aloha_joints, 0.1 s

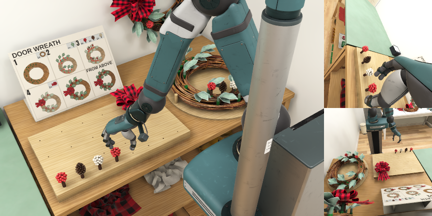R joints -35 19 141 -18 -10, 393 247 141, 8 -8 -99, 72 69 0, 52, tips 15 13 124, 24 80 125, 7 81 125. Torso joints 717. Base. Camera -347 540 940, 66 -40 -64, -54 -84 -3
[-0.616, 0.332, 2.463, -0.305, -0.183, 0.55, 0.015, 0.013, 0.124, 0.024, 0.080, 0.125, 0.007, 0.081, 0.125, 0.717, 0.000, 0.000, 0.000]

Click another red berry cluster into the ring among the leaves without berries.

[-0.634, 0.346, 2.466, -0.327, -0.173, 0.54, 0.016, 0.012, 0.124, 0.024, 0.080, 0.125, 0.007, 0.081, 0.125, 0.717, 0.000, 0.000, 0.000]
